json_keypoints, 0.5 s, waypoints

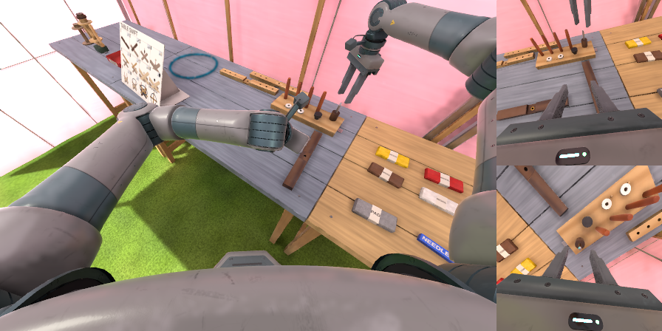R 748 -431 151, 0 0 -100, 100 8 0, 54. L 525 -175 166, 59 -47 -66, -66 -75 -5, 58. Base. Camera 128 -5 582, 56 -2 -83, -4 -100 0
{"right": {"points": [747.7, -431.0, 271.2, 710.7, -434.1, 151.3, 784.3, -427.9, 151.1]}, "left": {"points": [454.1, -118.0, 245.1, 498.8, -203.8, 164.2, 550.4, -145.4, 168.3]}, "base": [0.0, 0.0, 0.000]}

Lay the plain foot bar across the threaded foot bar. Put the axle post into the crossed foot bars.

{"right": {"points": [748.1, -431.2, 271.6, 711.0, -434.3, 151.7, 784.7, -428.1, 151.5]}, "left": {"points": [437.6, -180.9, 159.6, 481.3, -258.8, 70.5, 525.8, -194.8, 70.5]}, "base": [0.1, 0.1, 0.000]}
